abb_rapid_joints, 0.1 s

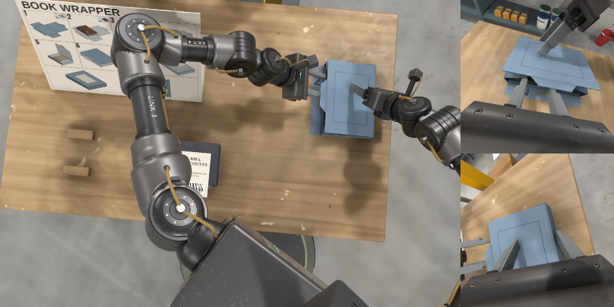R joints 80 6 -105 73 -37 -4 -52, 605 82 47, 22 53 -82, 50 -78 -38, 74. L joints 66 54 -96 109 -20 -10 -110, 535 191 55, 41 -63 -66, -84 -54 0, 40. Torso joints 804. Base. Camera 169 208 1270, 6 5 -100, 60 -80 0
T_ROB_R: MoveAbsJ [79.8,5.6,-104.8,72.7,-36.8,-4.0,-52.1], vmax, fine, tool0;
T_ROB_R: g_MoveTo 74.1;
T_ROB_L: MoveAbsJ [66.3,54.3,-96.4,108.8,-20.2,-9.7,-109.6], vmax, fine, tool0;
T_ROB_L: g_MoveTo 40.3;
Set_torso [804.2];
Set_base [0.0,0.0,0.0];

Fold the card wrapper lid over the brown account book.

T_ROB_R: MoveAbsJ [79.7,5.3,-104.9,72.5,-36.9,-4.1,-52.2], vmax, fine, tool0;
T_ROB_R: g_MoveTo 74.2;
T_ROB_L: MoveAbsJ [70.8,52.8,-97.7,109.5,-30.3,-12.2,-104.1], vmax, fine, tool0;
